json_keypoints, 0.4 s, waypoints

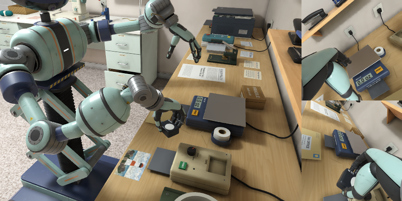R 641 -173 118, 6 8 -100, 57 82 10, 42, tips 17 16 124, 20 73 125, 4 73 125, -12 72 122. L 618 96 261, 0 0 -100, -100 0 0, 96, tips 15 12 123, 21 -106 124, 4 -106 125, -13 -107 122. Camera 799 -791 602, -29 80 -52, 94 34 0
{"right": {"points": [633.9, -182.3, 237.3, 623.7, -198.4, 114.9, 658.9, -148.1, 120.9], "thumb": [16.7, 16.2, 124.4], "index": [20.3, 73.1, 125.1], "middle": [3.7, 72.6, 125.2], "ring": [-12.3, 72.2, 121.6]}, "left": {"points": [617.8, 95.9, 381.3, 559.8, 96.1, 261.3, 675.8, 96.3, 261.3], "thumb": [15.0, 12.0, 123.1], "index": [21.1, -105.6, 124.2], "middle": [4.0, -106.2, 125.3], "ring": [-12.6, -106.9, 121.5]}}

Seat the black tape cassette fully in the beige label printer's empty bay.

{"right": {"points": [730.4, -210.7, 240.4, 722.0, -217.0, 118.6, 762.5, -193.9, 123.6], "thumb": [17.8, 56.1, 111.4], "index": [20.0, 51.0, 119.1], "middle": [3.9, 61.0, 122.2], "ring": [-12.4, 68.2, 120.8]}, "left": {"points": [617.6, 96.0, 381.3, 559.7, 96.1, 261.3, 675.7, 96.4, 261.4]}}
